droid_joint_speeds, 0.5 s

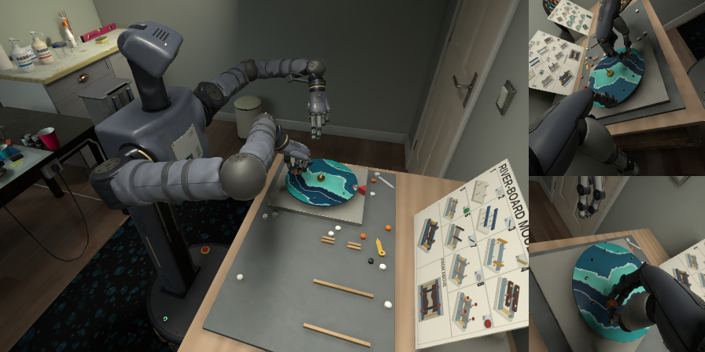R joints 104 0 -99 107 63 -71 86, 424 158 98, -1 0 -100, 87 49 -1, 8, tips 15 36 124, 24 60 125, 6 58 125, -10 42 56, -22 42 51. L joints 46 87 -36 104 119 -78 -54, 434 388 130, 0 1 -100, -35 94 1, 96, tips 15 12 123, 24 -106 124, 7 -106 126, -10 -40 66, -21 -39 60. Torso joints 641. Base. Camera 609 -623 742, -28 72 -64, 95 32 -5

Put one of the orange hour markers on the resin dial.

[-0.14, -0.09, 0.07, -0.03, -0.11, -0.11, 0.00, 1.00, -0.002, -0.010, 0.002, 0.000, 0.002, 0.000, -0.001, 0.005, 0.001, 0.000, 0.002, -0.001, 0.000, 0.000, 0.000, -0.01, 0.01, 0.00, 0.00, 0.00, 0.01, -0.01, 0.00, 0.000, 0.000, 0.000, 0.000, 0.000, 0.000, 0.000, 0.000, 0.000, 0.000, 0.000, 0.000, 0.000, 0.000, 0.000, 0.002, 0.000, 0.000, 0.000]
